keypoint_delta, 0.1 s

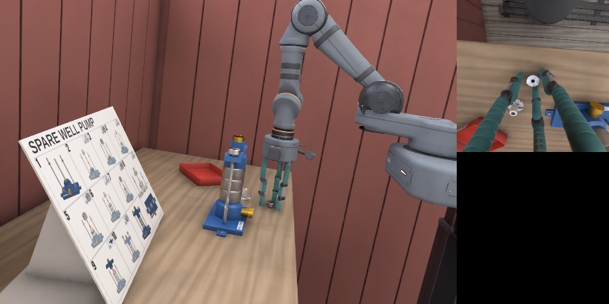R 182 393 1101, 0 100 0, 62 0 -78, 42. Base. Camera 410, 3 23 97, 99 -13 0

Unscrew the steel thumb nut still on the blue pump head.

R500494500501500501499500499
